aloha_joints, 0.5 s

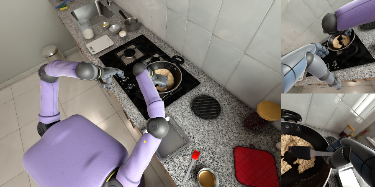R joints 132 10 -100 64 78 -107 110, 660 -140 150, 12 4 -99, 45 -89 2, 0, tips 17 38 103, 26 42 105, 7 42 105. L joints 151 14 -85 87 100 -98 74, 477 23 279, 0 0 -100, -100 0 0, 83, tips 17 11 104, 26 -92 107, 7 -92 107. Torso joints 198. Camera 201 -420 891, 39 39 -83, 57 -81 -12
[2.635, 0.251, -1.478, 1.516, 1.742, -1.717, 1.286, 1.00, 0.017, 0.011, 0.104, 0.026, -0.092, 0.107, 0.007, -0.092, 0.107, 2.302, 0.178, -1.741, 1.125, 1.369, -1.867, 1.927, 0.00, 0.017, 0.038, 0.103, 0.026, 0.042, 0.105, 0.007, 0.042, 0.105, 0.198]

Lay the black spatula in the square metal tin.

[2.635, 0.250, -1.478, 1.514, 1.741, -1.718, 1.284, 1.00, 0.017, 0.011, 0.104, 0.026, -0.092, 0.107, 0.007, -0.092, 0.107, 2.491, 0.263, -1.822, 1.256, 1.508, -1.843, 2.047, 0.00, 0.019, 0.049, 0.098, 0.026, 0.031, 0.100, 0.007, 0.037, 0.103, 0.197]
